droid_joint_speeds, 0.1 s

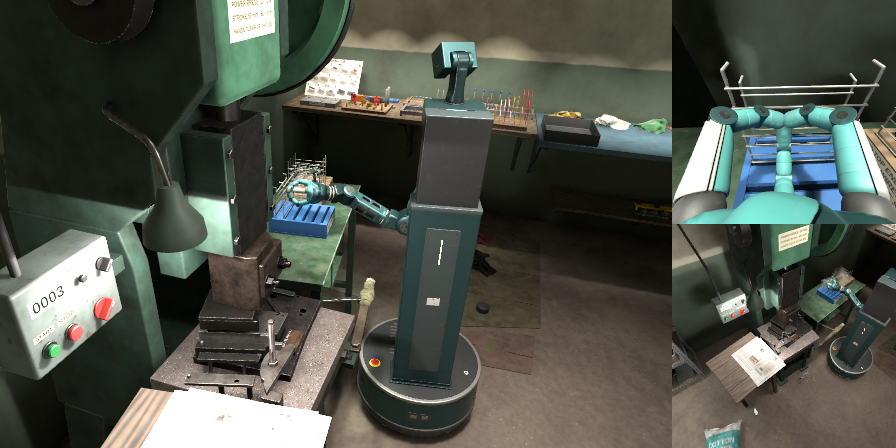R joints -85 13 104 76 -34 53, 73 596 957, 10 99 -9, 85 -13 -50, 0, tips 0 -7 136, 7 4 137, -9 5 136. Torso joints 545. Base. Camera -1640 205 1754, 88 10 -47, 12 -99 3

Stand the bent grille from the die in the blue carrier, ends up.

[0.00, -0.04, -0.19, 0.36, 0.04, -0.43, 1.00, 0.000, 0.000, 0.000, 0.000, 0.000, 0.000, 0.000, 0.000, 0.000, 0.000, 0.000, 0.000, 0.00]
